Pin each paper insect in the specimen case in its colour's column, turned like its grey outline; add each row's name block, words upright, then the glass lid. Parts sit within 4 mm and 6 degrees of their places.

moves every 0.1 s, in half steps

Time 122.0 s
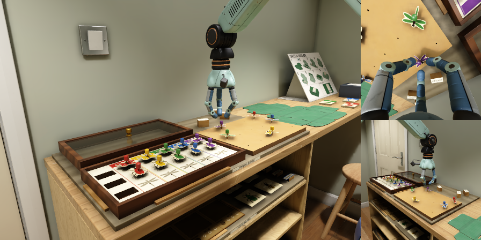C515 R532548455500600499416501554026t500479647i518511647m482511647e571441392

R507500510
hold
hold
hold
hold
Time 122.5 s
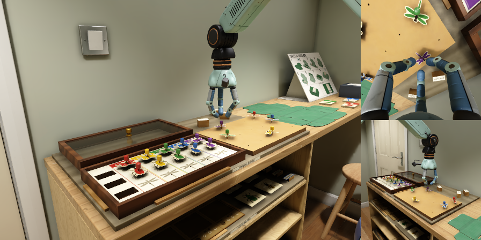C515 R533548457501600500416501554026t500479647i518511647m482511647e572441393

R500508500
R500516500
R501524499
R501526499
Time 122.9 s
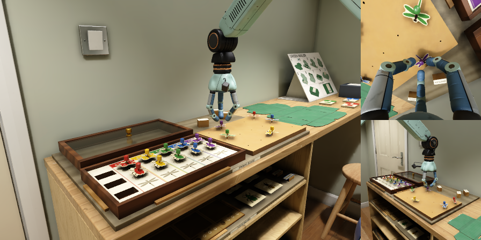C515 R533551457501600500416501554026t500479647i518511647m482511647e571442394

R500522500
R499516501501500501500
R500510500
hold
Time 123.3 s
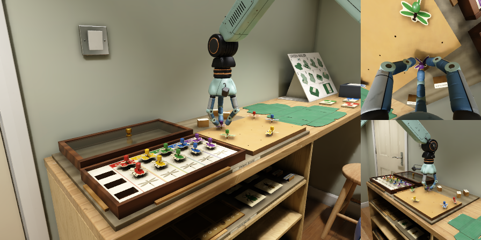C515 R533555457500600500416500554026t500479647i518511647m482511647e570443395

R500500500
Rt500505500i495497500m504497500
hold
Rt500505500m505497500
Rt500505500i495497500m505497500
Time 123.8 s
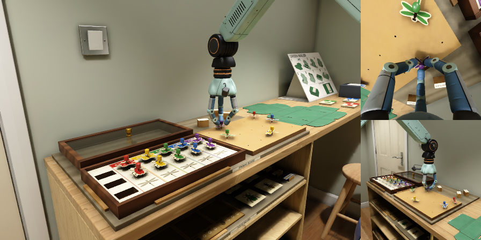C515 R533555457500600500416500554018t500483647i514509647m485508647e570443395

Rt500505500i495497500m505497500
Rt500505500i495497500m505497500
Rt500505500i495497500m505497500
Rt500504498i495497497m505497497
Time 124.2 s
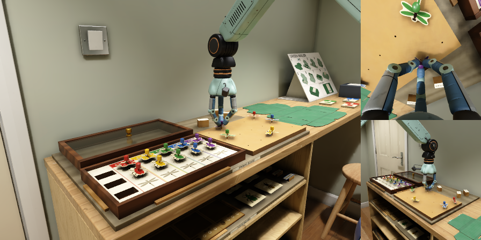C515 R533555457500600500416500554008t500488648i510506648m489506648e570443395

Rt500509495i488493492m512493492
Rt500514491i481489486m519489486
Rt500515491
hold
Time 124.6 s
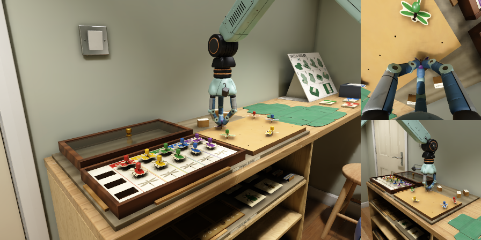C515 R533555457500600500416500554005t500490646i509505646m491505646e570443395

Rt500514492
hold
hold
R500492500
R499480499
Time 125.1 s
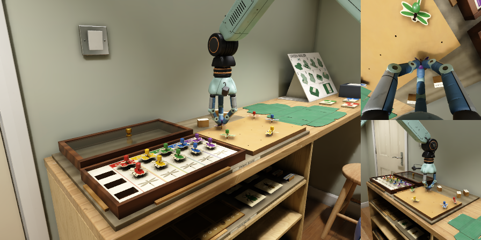C515 R533554457500600500416500554005t500490646i509505646m491505646e570443394

R500466497
R499454493
R497452481
R495458464
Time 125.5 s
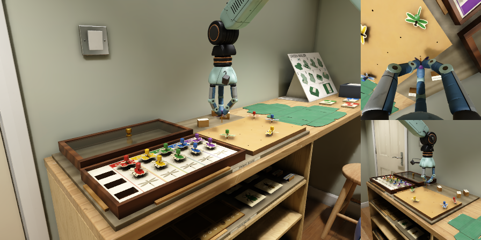C515 R533544454500600501416500554005t500490646i509505646m491505646e573439390

R490470441
R487484420499502499500
R485494406
R484498399
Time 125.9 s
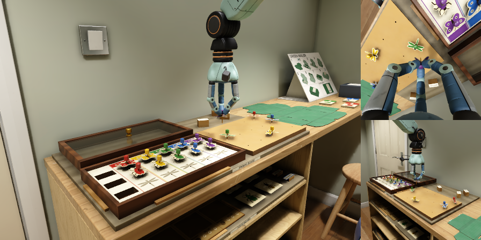C515 R530541436501600500416500554005t500490646i509505646m491505646e575432380

R484500396499502501500
R484500396
R484500401
R484502404499502499500
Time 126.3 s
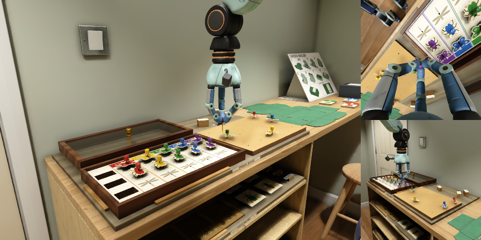C515 R527541413500600501417500555005t500490646i509505646m491505646e579426369

R489508419
R492518437499502501500
R494524460
R495524480
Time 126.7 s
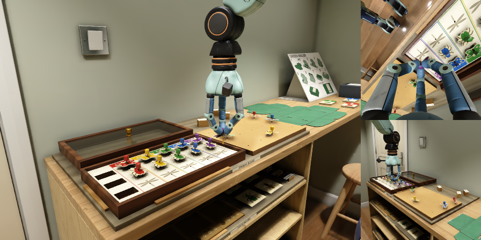C515 R525545401500600500417500556005t500490646i509505646m491505646e579425364

R498518491
R500510497
R500504500
R500502500
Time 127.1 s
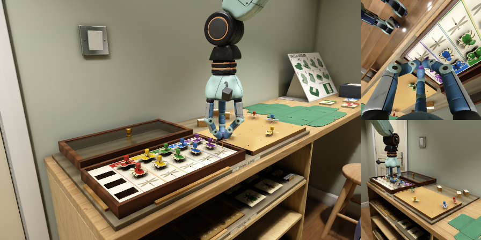C515 R525547400500600500418500557005t500490646i509505646m491505646e578425365

hold
hold
R501506499504500502500
R501514499507500502500
R501514499506500500500
